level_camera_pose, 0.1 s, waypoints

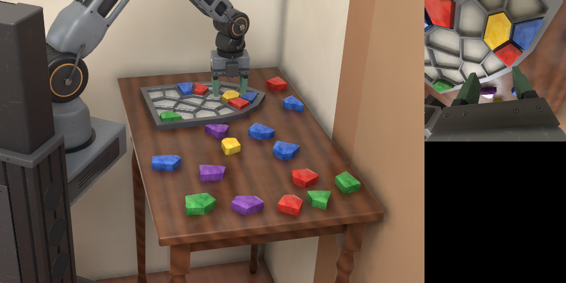R 67 826 1693, 1 100 0, 99 -1 13, 62. Base. Camera 1680, 1 50 86, 100 -3 0
R517706673501600500599499513062 B500500500

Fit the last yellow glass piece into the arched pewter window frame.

R517707650501600500592499461062 B500500501
